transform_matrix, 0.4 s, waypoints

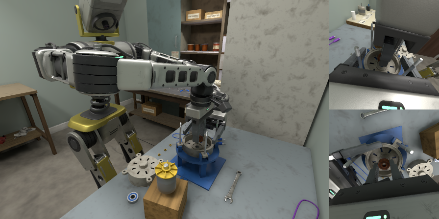R 486 -66 124, 0 0 -100, -19 -98 0, 31. L 488 -61 126, -17 -94 -31, -98 19 -1, 98. Base. Camera 592 -540 426, -41 83 -39, 90 43 -2
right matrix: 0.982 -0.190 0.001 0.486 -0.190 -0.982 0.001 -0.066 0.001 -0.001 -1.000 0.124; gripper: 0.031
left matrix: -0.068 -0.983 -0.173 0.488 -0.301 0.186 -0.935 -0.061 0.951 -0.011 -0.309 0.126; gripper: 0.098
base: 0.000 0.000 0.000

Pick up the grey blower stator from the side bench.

right matrix: 0.982 -0.190 0.001 0.486 -0.190 -0.982 -0.001 -0.066 0.001 0.000 -1.000 0.129; gripper: 0.000
left matrix: -0.069 -0.982 -0.174 0.490 -0.304 0.187 -0.934 -0.057 0.950 -0.012 -0.311 0.133; gripper: 0.110
